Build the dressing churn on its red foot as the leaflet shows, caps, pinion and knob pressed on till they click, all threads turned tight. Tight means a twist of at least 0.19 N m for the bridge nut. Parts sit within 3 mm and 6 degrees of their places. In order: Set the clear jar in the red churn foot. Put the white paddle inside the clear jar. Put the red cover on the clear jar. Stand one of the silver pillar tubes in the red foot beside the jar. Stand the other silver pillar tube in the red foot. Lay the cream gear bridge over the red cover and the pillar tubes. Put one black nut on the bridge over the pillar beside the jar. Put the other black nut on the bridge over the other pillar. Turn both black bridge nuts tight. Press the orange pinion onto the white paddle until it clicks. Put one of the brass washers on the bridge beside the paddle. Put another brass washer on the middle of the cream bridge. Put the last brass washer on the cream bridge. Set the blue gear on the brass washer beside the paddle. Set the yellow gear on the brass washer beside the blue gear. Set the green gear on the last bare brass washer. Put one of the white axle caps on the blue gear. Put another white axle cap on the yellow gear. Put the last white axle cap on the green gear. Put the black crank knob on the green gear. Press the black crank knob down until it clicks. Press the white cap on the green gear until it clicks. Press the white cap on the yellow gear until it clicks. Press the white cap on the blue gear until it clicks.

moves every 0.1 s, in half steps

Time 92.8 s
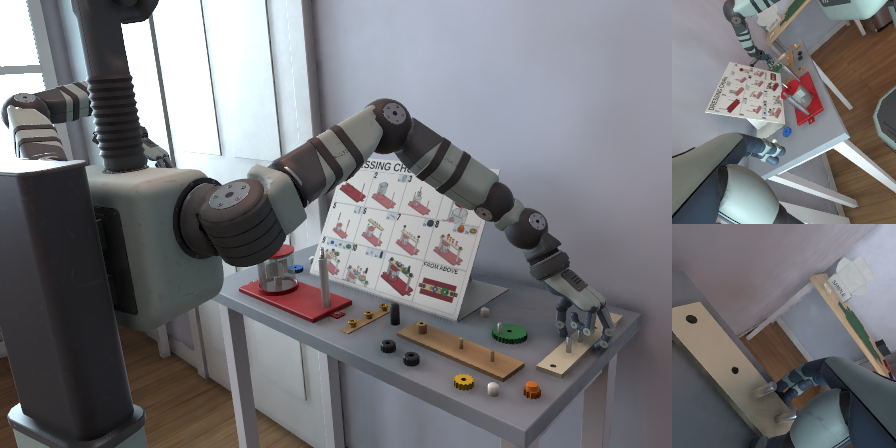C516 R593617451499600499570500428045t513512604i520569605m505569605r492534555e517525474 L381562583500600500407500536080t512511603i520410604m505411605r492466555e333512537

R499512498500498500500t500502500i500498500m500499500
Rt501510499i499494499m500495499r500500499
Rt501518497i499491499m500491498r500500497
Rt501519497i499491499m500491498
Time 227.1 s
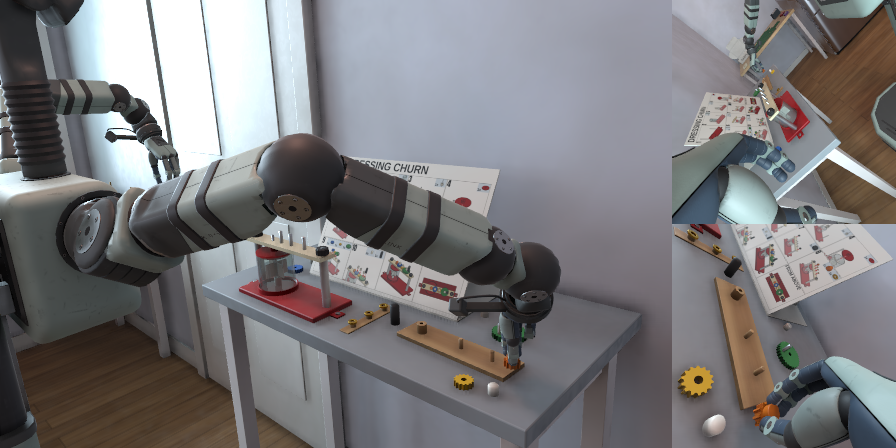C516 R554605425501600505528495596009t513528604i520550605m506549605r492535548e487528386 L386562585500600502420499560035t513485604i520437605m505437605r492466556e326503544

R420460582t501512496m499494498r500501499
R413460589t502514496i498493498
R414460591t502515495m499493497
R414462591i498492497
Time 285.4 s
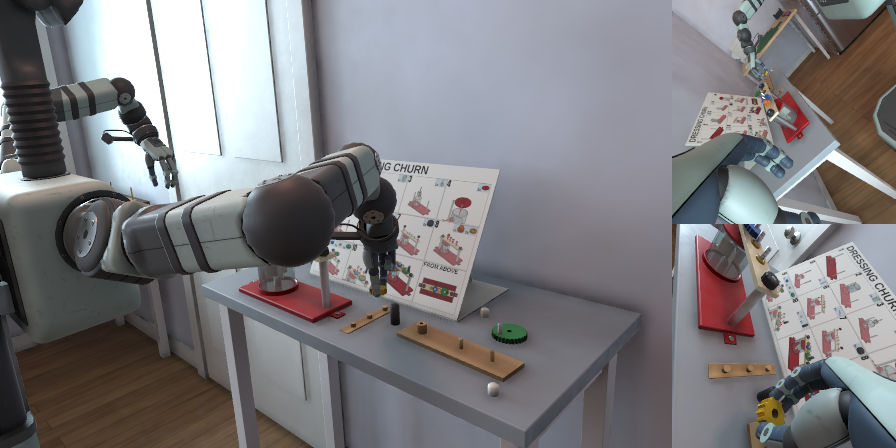C516 R509591465500600499521501598020t513522604i520555605m505555605r492536547e484536376 L384562584501600501419500559046t513490604i520432605m505431605r492466556e324512551

R430456590501530502500
R430454590503530501500
R432456589503530501500
R431456587501530502500
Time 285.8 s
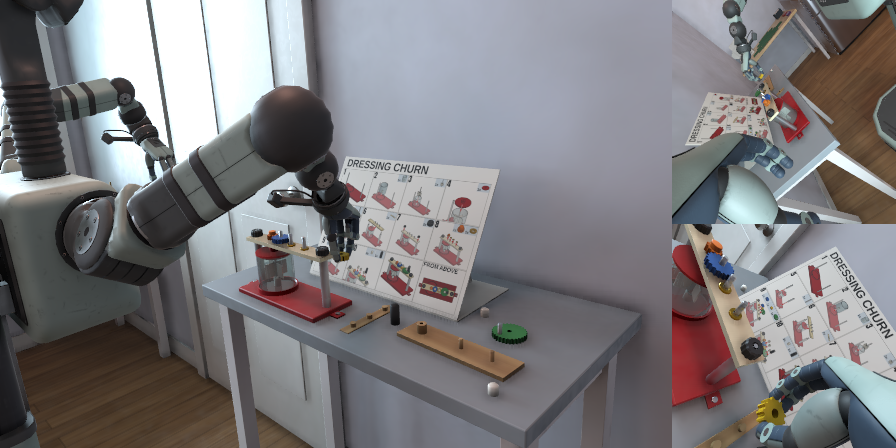C516 R494582485500600499541501591020t513522604i520555605m505555605r492536547e485516393 L384563584501600501419500559046t513490604i520432605m505431605r492466556e324512551

R431458587501532502500
R432460589500532500500e462424631
R430462590500530500500
R431464587503530501500
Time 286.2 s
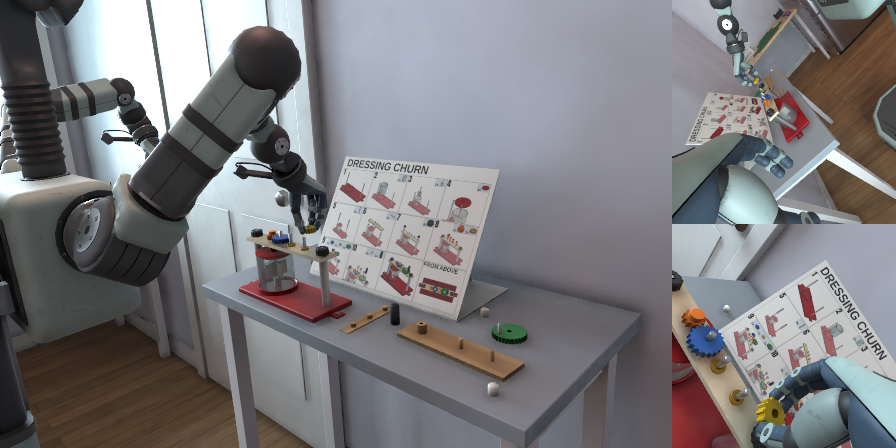C516 R478574505500600498561501579020t513522604i520555605m505555605r492536547e477499421 L384563584501600501419500559046t513490604i520432605m505431605r492466556e324512551

R440476576503528501500
R454498557501520502500
R471518536500512500500e467496565
R490530514502506499500
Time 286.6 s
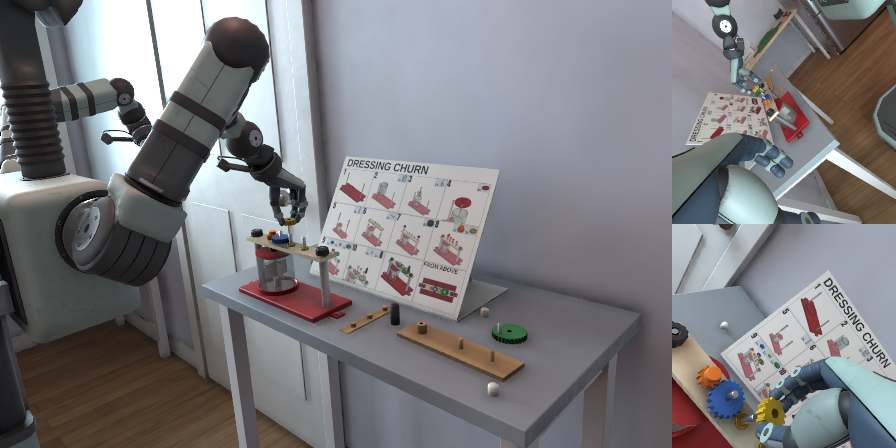C516 R469575516500600499571501570020t513522604i520555605m505555605r492536547e465493440 L384563584501600501419500559046t513490604i520432605m505431605r492466556e324512551

R498526501
hold
R499502496500500500500
hold
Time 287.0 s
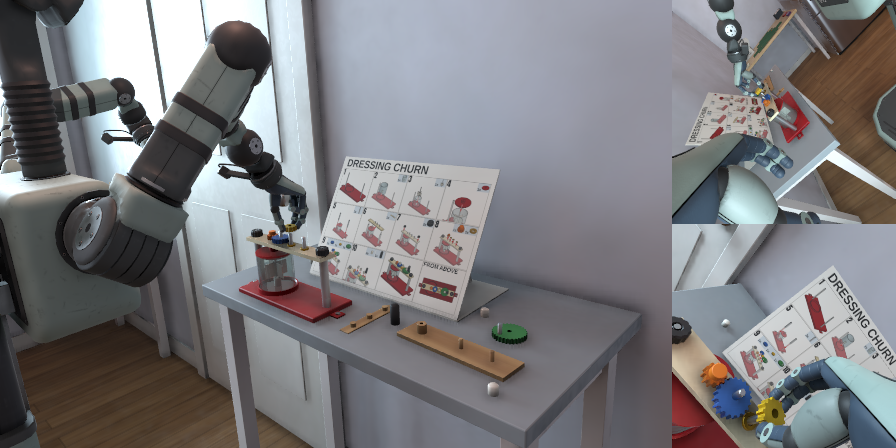C516 R469577516500600499571501570020t513522604i520555605m505555605r492536547e465494442 L384563584501600501419500559046t513490604i520432605m505431605r492466556e324512551

hold
hold
hold
R504500495
hold
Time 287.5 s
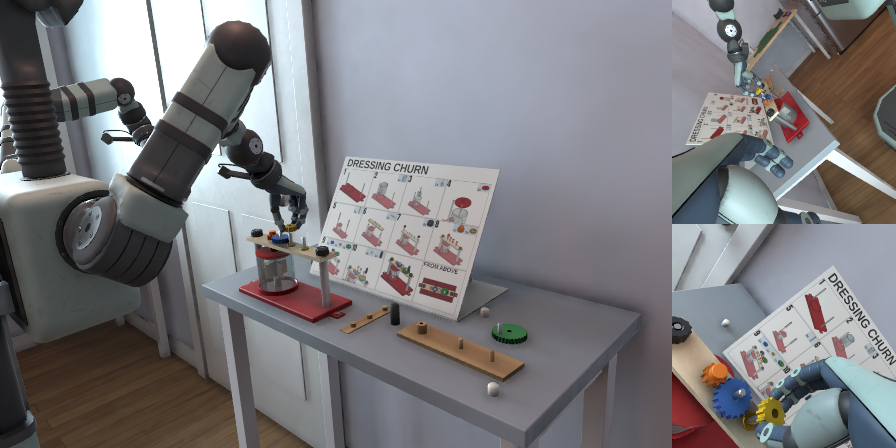C516 R469577516500600499571501570020t513522604i520555605m505555605r492536547e465494442 L384563584501600501419500559046t513490604i520432605m505431605r492466556e324512551

hold
hold
hold
R498504497
R498508497
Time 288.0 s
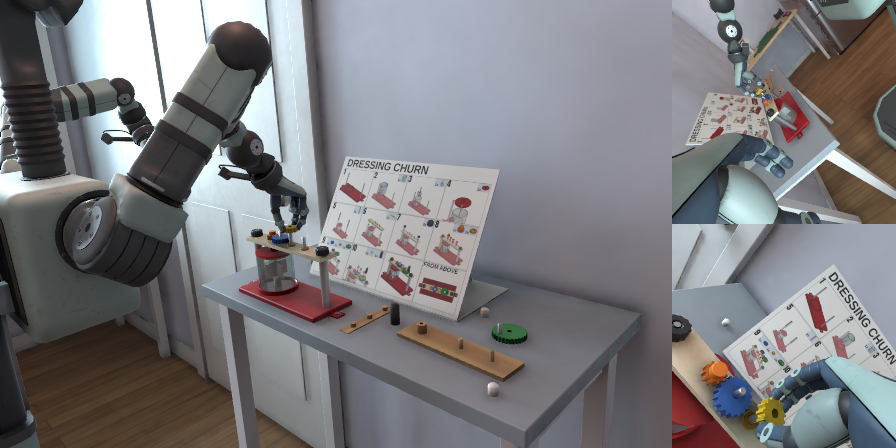C516 R469578516500600499571501570020t513522604i520555605m505555605r492536547e465495442 L384563584501600501419500559046t513490604i520432605m505431605r492466556e324512551

R501508497
R501506497
R501506497
R501506497
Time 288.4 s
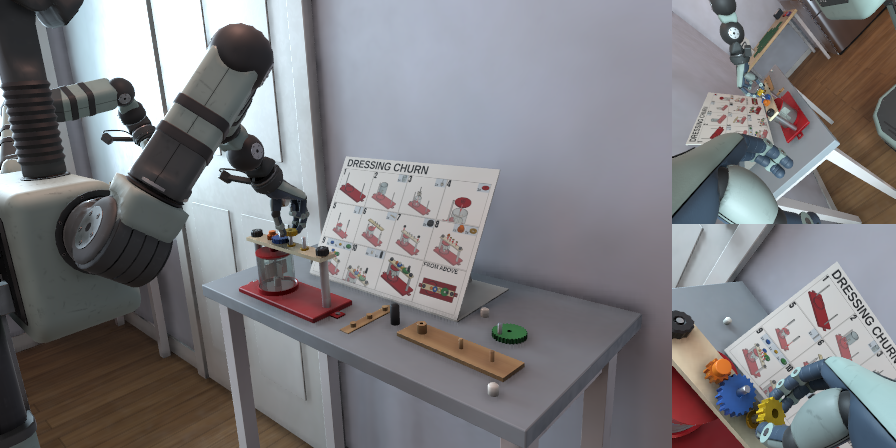C516 R469580516500600499571501570020t513522604i520555605m505554605r492536547e466495443 L384563584501600501419500559046t513490604i520432605m505431605r492466556e324512551

R501508497
R499510496t499514496m500493497
R499510496
R501510497
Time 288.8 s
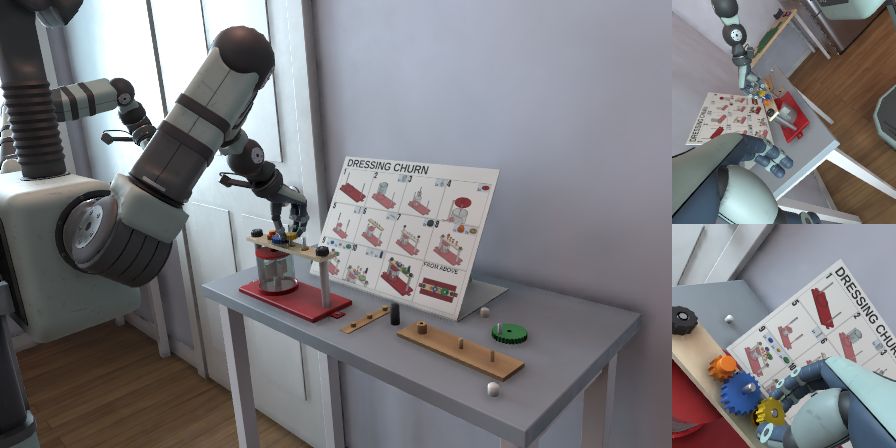C516 R469582516500600499571501570020t512522604i520555605m505554605r492536547e466496444 L384563584501600501419500559046t513490604i520432605m505431605r492466556e324512551

R501510497
R501510497
R501508497
R499506496
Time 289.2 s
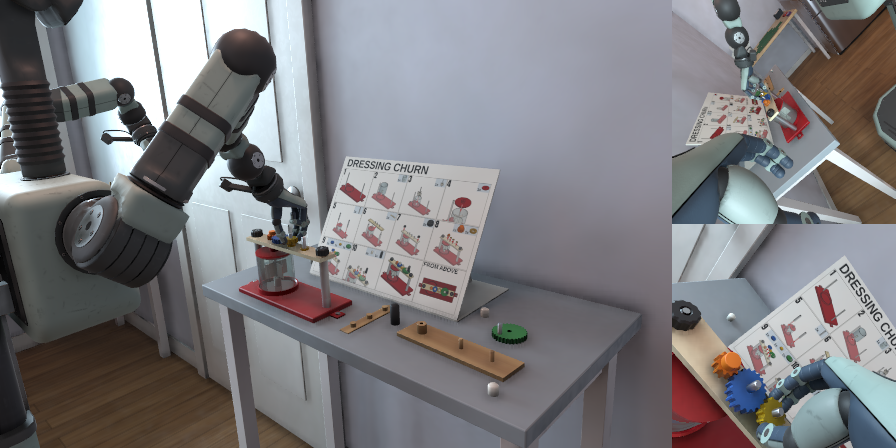C516 R469584516500600499571501570020t512522604i520555605m505554605r492536547e467497445 L384563584501600501419500559046t513490604i520432605m505431605r492466556e324512551

R499506496
R501506497
R501504497
hold
hold
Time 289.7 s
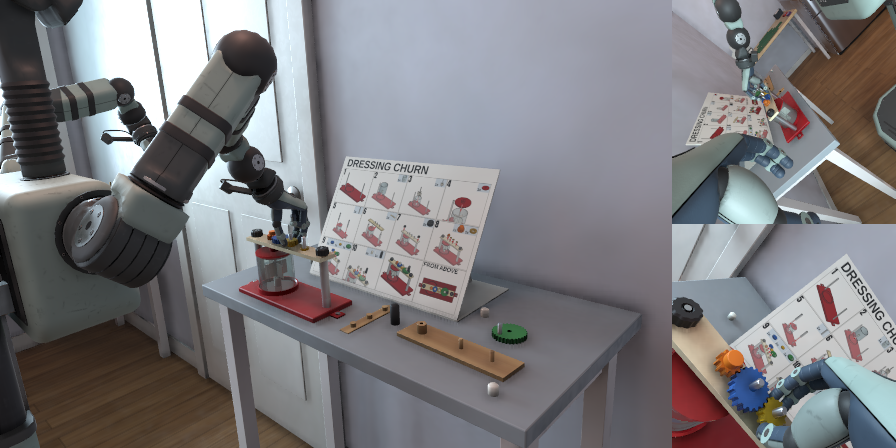C516 R469585516500600499571501570020t512522604i520555605m505554605r492536547e467497446 L384563584501600501419500559046t513490604i520432605m505431605r492466556e324512551

Rt501512497i499494498
Rt500505499i500498499m500497499
Rt500499500i500501500m500501500
R499500496
R499498496i500501500m500501500
R501492497t500499500i500501500m500501500
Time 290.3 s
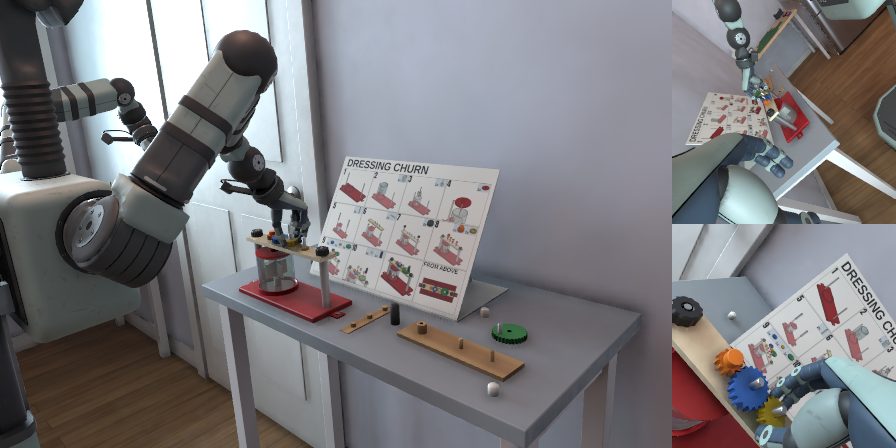C516 R469585516500600499571501570023t512520604i520557605m505556605r492536547e467497445 L384563584501600501419500559046t513490604i520432605m505431605r492466556e324512551

R502478496t500498500i500502500m500502500
R506466494
R522458483500498500500t500496500i500505500m500505500r500499501
R543462471500494500500t500493500i500508500m500508500r500499504
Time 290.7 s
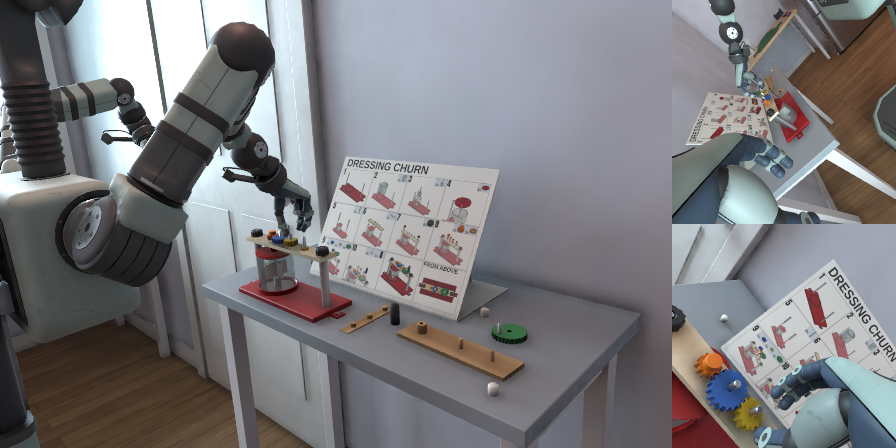C516 R473578514500600499571501571030t512518604i520560605m505560605r492535548e467495441 L384563584501600501419500559046t513490604i520432605m505431605r492466556e324512551

R569478456501490502500t500490500i500510500m500511500r500498505
R591498445501488502500t500488500i500511500m500512500r500499505
R600510438500486500500t500488500i500511500m500512500r500499504e559540415
R600516438500486500500t501489500i500511500m500511500r500500503
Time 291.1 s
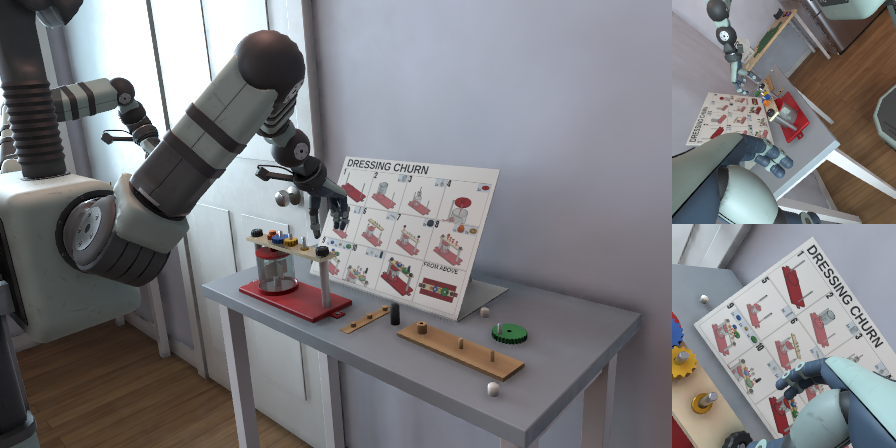C516 R493578503499600499564501577057t512504604i520574605m505574605r492534554e478500423 L384562584501600501419500559046t513490604i520432605m505431605r492466556e324512551

R599518439502486499500
R599518439501486497500
R599518439499486498500t500499500
R600518441500486500500
